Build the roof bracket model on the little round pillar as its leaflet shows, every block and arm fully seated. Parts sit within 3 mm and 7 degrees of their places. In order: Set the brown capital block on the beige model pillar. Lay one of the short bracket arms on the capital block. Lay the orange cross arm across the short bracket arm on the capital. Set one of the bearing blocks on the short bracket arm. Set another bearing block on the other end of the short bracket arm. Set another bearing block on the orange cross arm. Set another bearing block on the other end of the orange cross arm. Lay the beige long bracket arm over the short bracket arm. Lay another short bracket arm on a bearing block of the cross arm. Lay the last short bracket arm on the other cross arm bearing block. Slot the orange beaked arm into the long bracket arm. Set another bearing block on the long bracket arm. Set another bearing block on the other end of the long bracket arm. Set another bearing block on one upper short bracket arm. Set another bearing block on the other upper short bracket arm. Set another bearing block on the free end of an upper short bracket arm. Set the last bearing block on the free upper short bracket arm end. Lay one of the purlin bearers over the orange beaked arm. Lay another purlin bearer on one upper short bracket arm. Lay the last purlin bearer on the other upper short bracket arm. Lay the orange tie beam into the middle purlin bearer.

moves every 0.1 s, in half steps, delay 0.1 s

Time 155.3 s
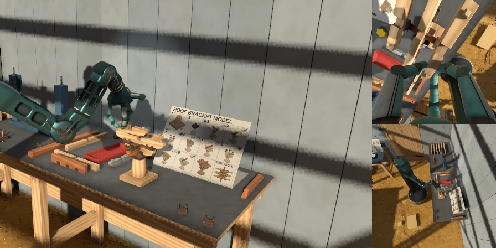C517 R440619595505600505447507416018t500476653i512507651m487507650e392613555

R500530500i497491497m500492499
Ri497491497m500492499
R500498500i497491497m500492498
Ri497491497m500492498
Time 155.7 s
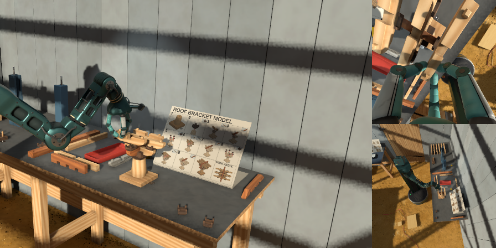C517 R439627596505600505447507416018t500476653i512507651m487507651e388618553

R500502500i497491497m500492498
R501508502498500504500i497491496m500492498
R501512502499502506500i497491497m500492499
R501512502i497491497m500492499
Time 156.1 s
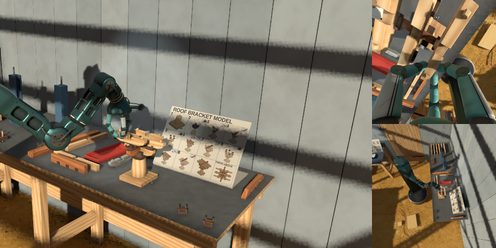C517 R439627596504600504447506416018t500476653i512507651m487507650e388617553

R500510500i497491497m500492499
R500508500i497491497m500492498
R500506500i497491497m500492498
R500506500i497491497m500492498
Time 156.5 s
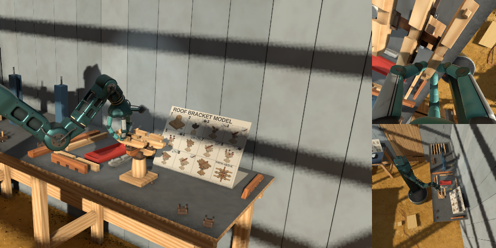C517 R440629596503600504446505416018t500476653i512507651m487507650e388618553

R500506500i497491496m500492498
R500506500i497491497m500492499
Ri497491497m500492499
Ri497491497m500492499
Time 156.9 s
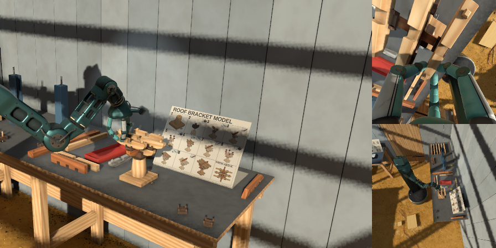C517 R440631596503600504446505416018t500476653i512507651m487507650e387619553

Ri497491497m500492498
Ri497491497m500492498
Ri497491497m500492498
Rt500495499i503502500m497502500
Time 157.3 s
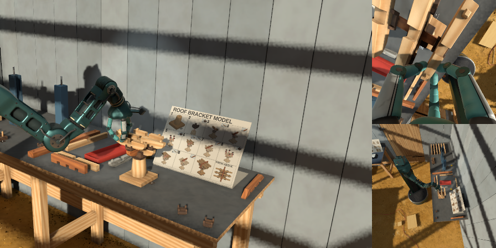C517 R440631596503600504446505416018t500476653i512507651m487507650e387619553

Rt500496499
Rt500496499m497502500
Rt500495499i503502499m497502499
Rt500496500i503502499m497502499
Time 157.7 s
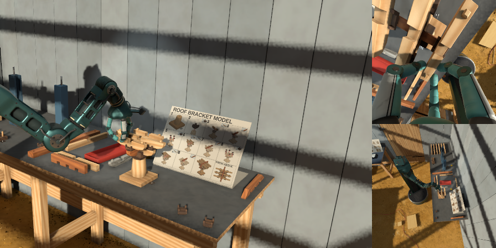C517 R440631596503600504446505416025t500472652i514508651m485509650e387619553

R500500500498500501500t500498501i504502500m495503501
Ri505503502m497502502
Rt500501501m499501502
hold
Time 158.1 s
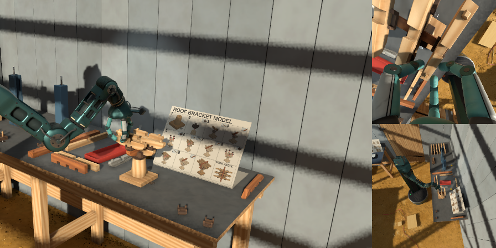C517 R440631596502600504446504416034t500468652i518510651m480511650e388618553

Rm500500501
Ri500500501
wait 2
R500480500
R500458500
R500442500
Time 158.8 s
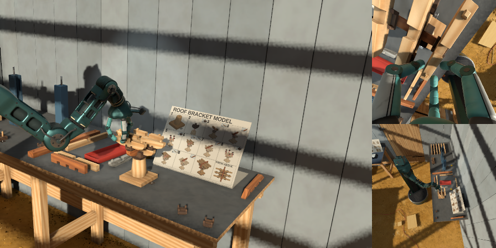C517 R440630596502600504446504416035t500469653i520512653m480512652e388618553

R499446498
R500466500
R500488500
hold
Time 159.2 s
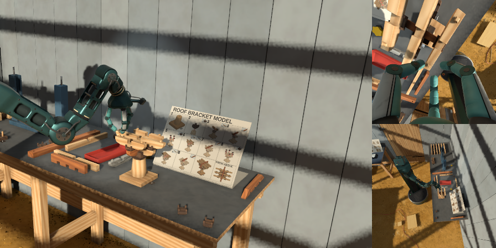C517 R440620596502600504446505416035t500469653i520512653m480512652e392613555

hold
R514500466500508500500t500498500i508505500m492505501
R531500430500516500500
R541502404500522500500t500499500m493504500
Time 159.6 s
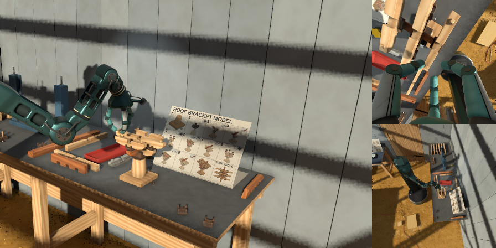C517 R441620592502600504443504418041t500468653i524514653m476514653e392613555

R545502398498524501500
R545502396498524501500
R543500397498524501500
R543502397498524501500
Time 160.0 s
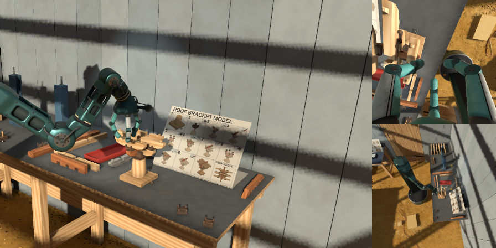C517 R450620571502600503430504429049t500467653i528516653m472516652e397614544

R545502398498524501500
R545502396499526498500
R545500396499526498500
R543500397498524501500
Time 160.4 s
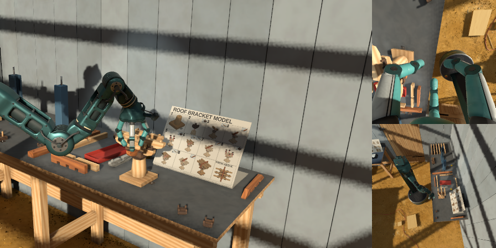C517 R459621550502600502418503442049t500467653i528516653m472516652e400613532

R545502398498524501500
R545504398498524501500
R543508397497524500500
R543514400497524500500
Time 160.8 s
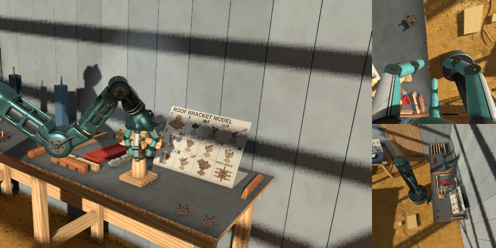C517 R468621529501600501410502457049t500467653i528516653m472516652e404610521

R543524400500524500500
R541536404500524500500
R539550411500524500500
R531568427497524500500
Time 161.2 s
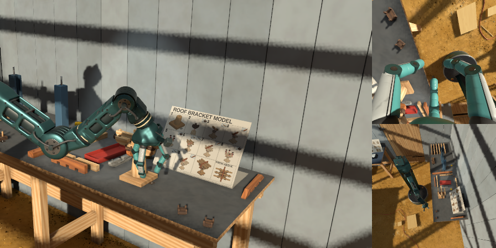C517 R476627509500600501404500473049t500467653i528516653m472516652e406607511

R525582442497524500500
R515582468499520498500
R508572484499516498500
R502544496499510498500
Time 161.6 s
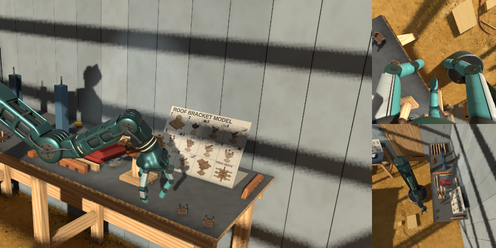C517 R481642498500600501401500488049t500467653i528516653m472516652e404609507

R500518500
hold
hold
hold
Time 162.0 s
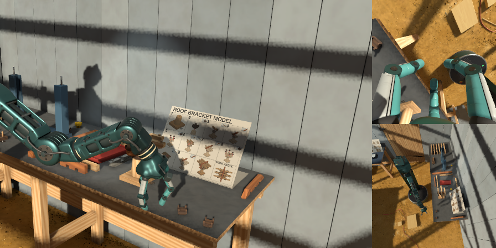C517 R481646498500600500400500491049t500467653i528516653m472516652e402611507

B505500503
B513500507
B523500513
B532500517
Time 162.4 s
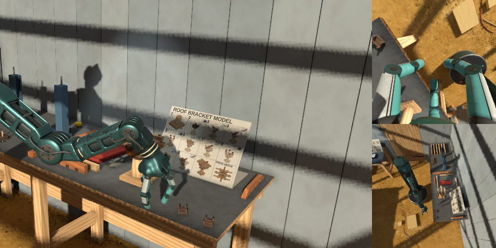C517 R484646500501600500401501490049t500467653i528516653m472516652e404611508

B541501522
R504502502 B550501527
B557501531
B562502534
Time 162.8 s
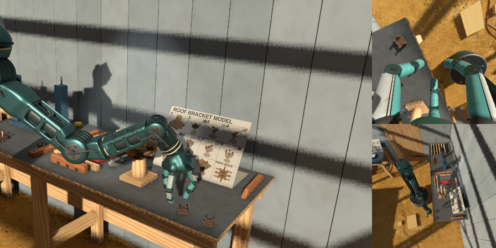C517 R503646511501600500401501483049t500467653i528516653m472516652e421611513

B567502538
B571503540
B573503540
B575503542
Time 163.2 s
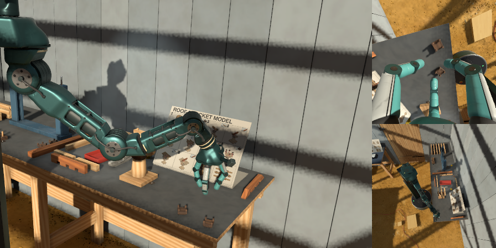C517 R531646531500600500404500472049t500467653i528516653m472516652e448611524

R500500503 B575503540
B573503540
B568502538
B565502536
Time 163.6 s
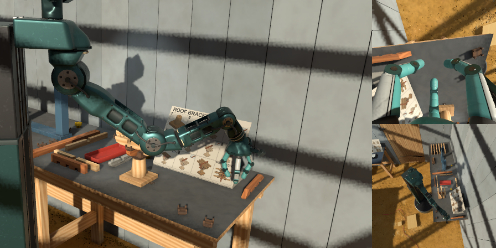C517 R559647557500600500408500461049t500467653i528516653m472516652e477611540

B558502534
B553502531
R499498498 B545501524
B537501519
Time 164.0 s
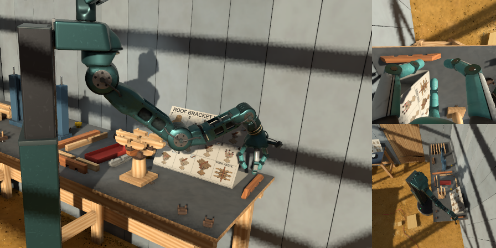C517 R578647579500600500412500453049t500467653i528516653m472516652e499611555

R498498497 B527501515
R495496497 B518501510
B508500504
hold
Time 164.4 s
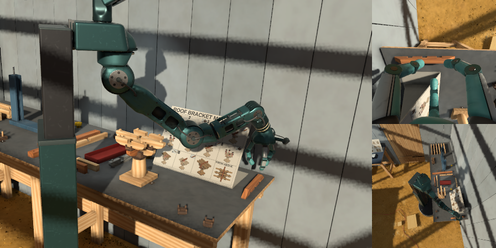C517 R586647588500600500414500450049t500467653i528516653m472516652e509611563

hold
hold
hold
hold
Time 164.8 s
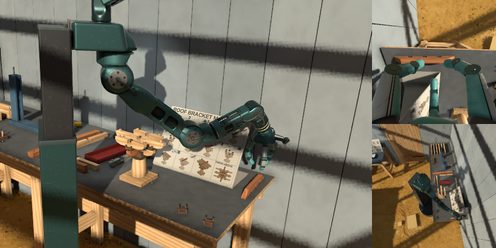C517 R585646588500600500414500450049t500467653i528516653m472516652e510611563

hold
hold
hold
hold
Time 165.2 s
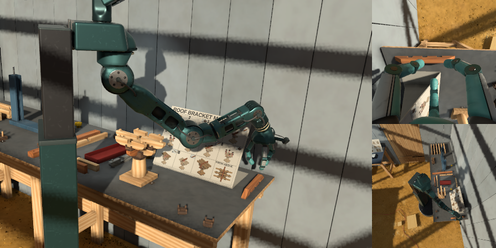C517 R585646588500600500414500449049t500467653i528516653m472516652e510611564

hold
R501530504
R502558509
R501572507
R501560504500498500500
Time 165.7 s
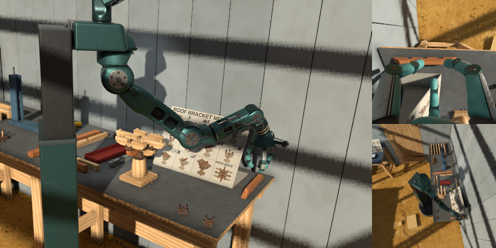C517 R585652589500600500414500449049t500467653i528516653m472516652e509612564

R498538501
hold
R500500500
hold
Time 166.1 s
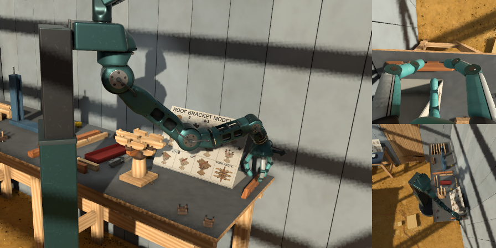C517 R585660590500600500414500449049t500467653i528516653m472516652e507614564

R500502500t500498500i502501500m498501500
R497516505t500497500
R490532510t500498500
R487542513
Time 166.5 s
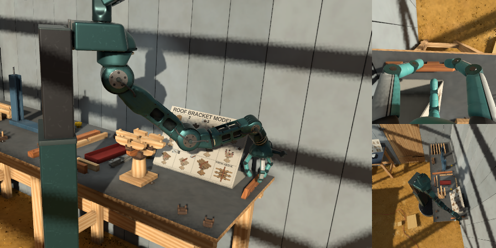C517 R585662590500600500414500449052t500465653i530517653m470517652e507614564

R489544509
R494540505
R498532501
R500518500
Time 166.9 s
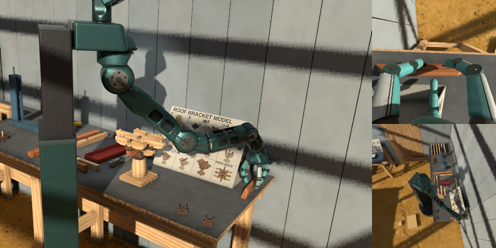C517 R583671592500600500414500449053t500465653i530517653m470517652e505617564

R500506500
hold
hold
Rt500506500i495497500m504498500
hold
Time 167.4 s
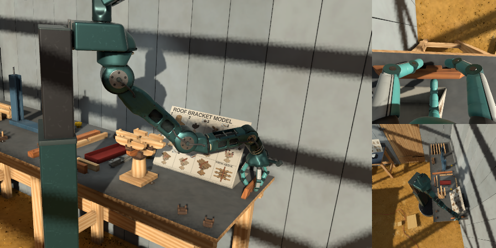C517 R583672592500600500414500449053t500465653i530517653m470517652e505617564

Rt500506500i495497500m504498500
Rt500506500i495497500m504498500
Rt500505500i495497500m504498500
Rt500506500i495497500m504498500
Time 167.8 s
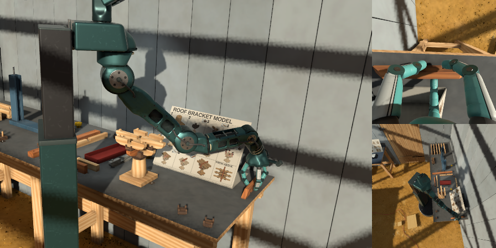C517 R583672592500600500414500449039t500474653i524514653m475515652e505617564

Rt500505500i495497500m504497500
Rt500505500i495497500m504497500
Rt500505500i495497500m504497500
Rt500505500i495497500m501500500
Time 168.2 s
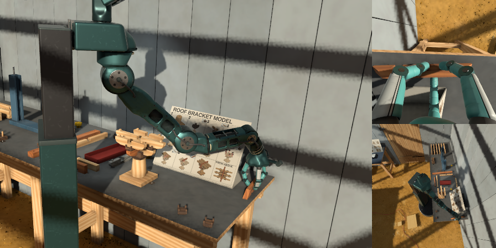C517 R583672592500600500414500449027t500480653i518510653m478512653e505617564

Rt500506499i494497499
Rt500500499i494496499
Rt500498500i494496499
Ri494497499
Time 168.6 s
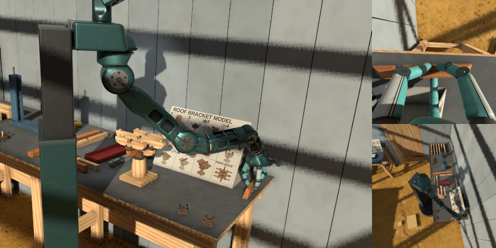C517 R583672592500600500414500449022t500483652i514508653m477513653e505617564

Ri494496499
Ri494496499
Ri493496499
Rt500502500i496498498m504498499
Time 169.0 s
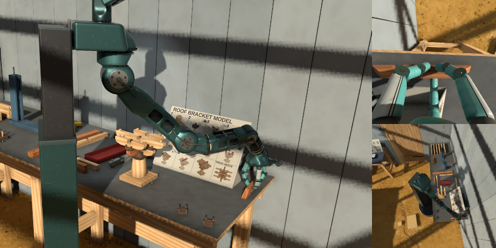C517 R583672592500600500414500449022t500482653i510506654m476514653e505617564

Rt500506497i491495494m510494496
Rt500511495i485492490m516490493
Rt500512494i482490488m520488490
R500500500t500508496
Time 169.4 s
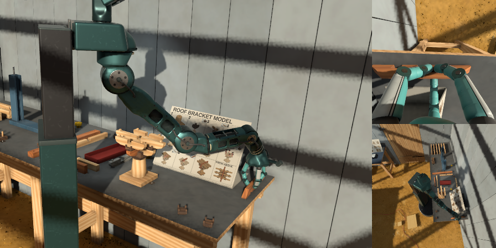C517 R583672592500600500414500449014t500489649i507504652m476514653e505617564

hold
Rt500504498
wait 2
R500486500
R500460500
R500438500
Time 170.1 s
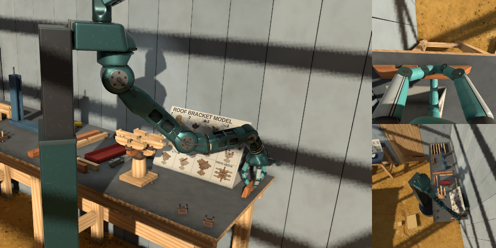C517 R583671592500600500414500449012t500491649i506504652m476514653e505617564

R500430500
R500446500
R500472500
hold
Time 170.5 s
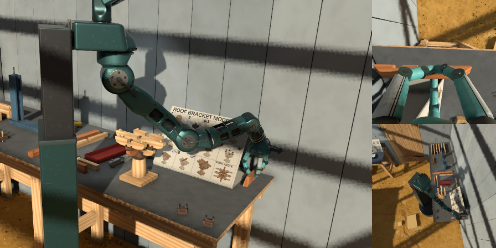C517 R583659592500600500414500449012t500491649i506504652m476514653e506615564

hold
R503462495
R506422488
R508394478i485492490
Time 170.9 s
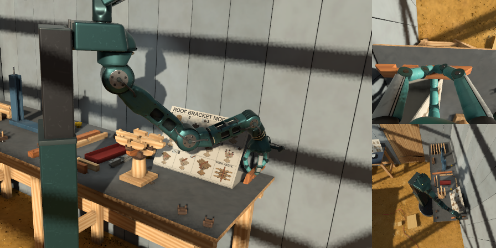C517 R584654591500600500414500449012t500491649i506504652m476514653e507615565

R508392471
R511388466
R513388464
R513392464
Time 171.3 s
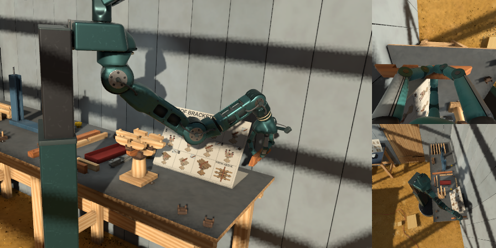C517 R585632586500600500414500449012t500491649i506504652m476514653e513608563

R511396466
R509408470
R509426475
R504460486
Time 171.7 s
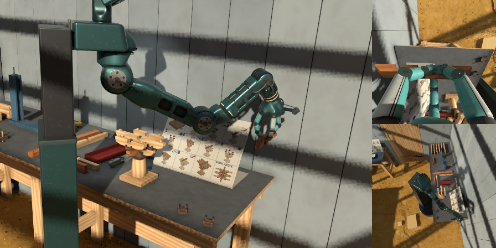C517 R587612579500600500414500449012t500491649i506504652m476514653e520596561

R502486496
hold
hold
B498500498
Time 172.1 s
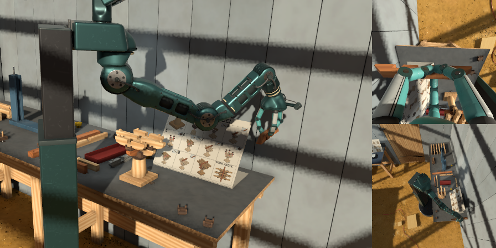C517 R588608578500600500414500449012t500491649i506504652m476514653e522592560

B494500492
B487500482
B480501472
R496496495 B473501463
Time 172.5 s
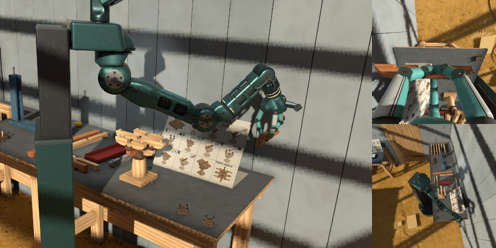C517 R586609572500600500413500451012t500491649i506504652m476514653e520592557

B467501455
R498496497 B460502448
B455503438
R498498497 B450503432
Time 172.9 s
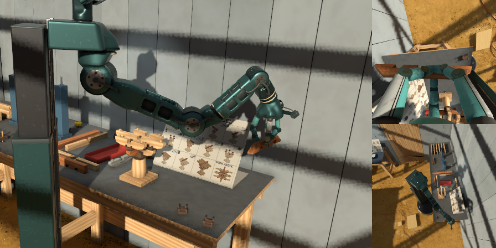C517 R576609545500600500407500464012t500491649i506504652m476514653e510592541

B446504428
R496498498 B442504423
B439505418
B437505416
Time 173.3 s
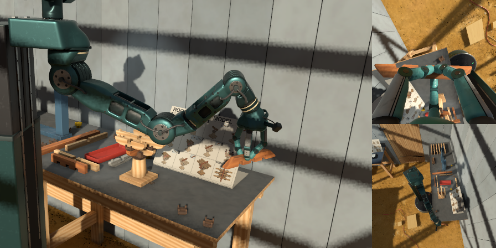C517 R552609506500600500401500484012t500491649i506504652m476514653e487592517

B436505415
B436505415
B436505414
B437505415
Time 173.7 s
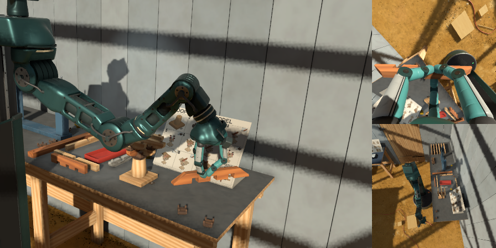C517 R514609470500600500400500509012t500491649i506504652m476514653e455592496

B439505418
B442505422
B446504427
B449504433
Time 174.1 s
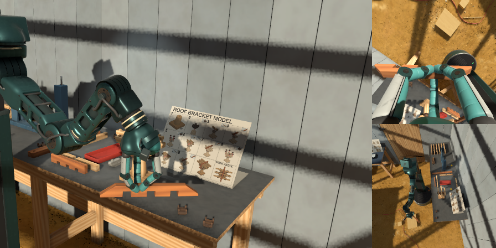C517 R472608444500600500405500532012t500492649i506504652m476514653e420592484

R504500502 B455503440
B460503447
R504500502 B466502455
B472502464
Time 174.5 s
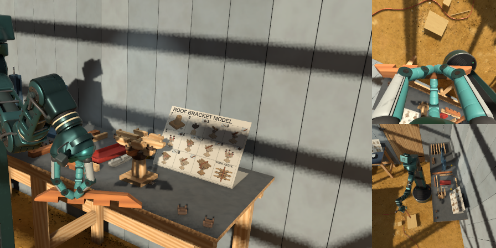C517 R438608433500600500412500547012t500492649i506504652m476514653e392592480

B479501473
B486501482
R504502499 B493501491
R506502501 B497501500
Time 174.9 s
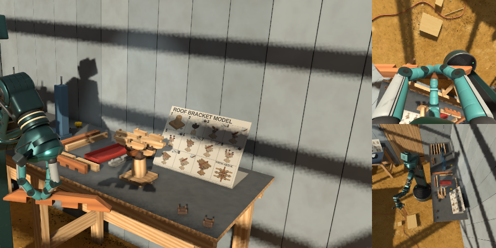C517 R423608431500600500415500553012t500492649i506504652m476514653e378592481

B496501510
B492501522
B488501536
R497494505 B485500549
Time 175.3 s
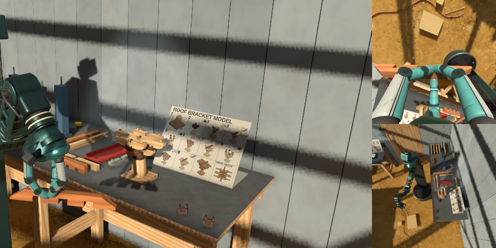C517 R427609436500600500413500550012t500491649i506504652m476514653e379592484

R501496504 B482500560
B479500570
R501500502 B476499578
B474499587
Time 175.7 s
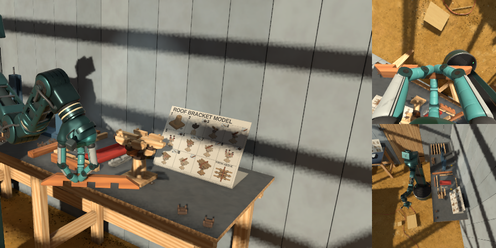C517 R439609459500600500407500536012t500491649i506504652m476514653e383592498

R498498504 B473498592
B473498593
B472498593
B473498590
